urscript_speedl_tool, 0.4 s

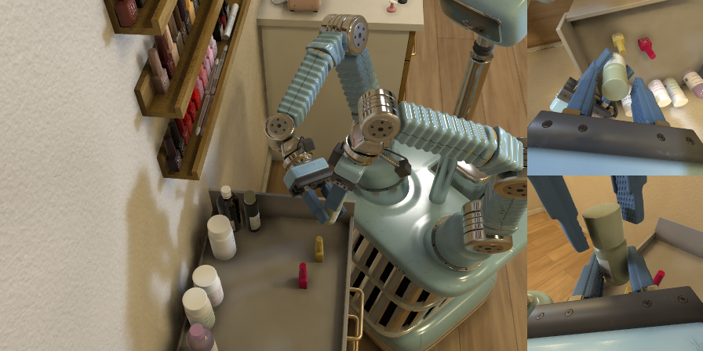R 82 952 657, 45 25 -86, -83 -24 -51, 35. L 93 895 664, -29 96 -5, -46 -19 -87, 47. Camera 1101, -5 78 63, 100 7 0

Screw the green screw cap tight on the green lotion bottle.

speedl(in_tool([0.000, 0.000, 0.000, 0.00, 0.00, 0.00]), a=5) # right
rq_move(177) # right
speedl(in_tool([0.013, -0.003, -0.005, -0.17, -0.91, -0.57]), a=5) # left
rq_move(127) # left
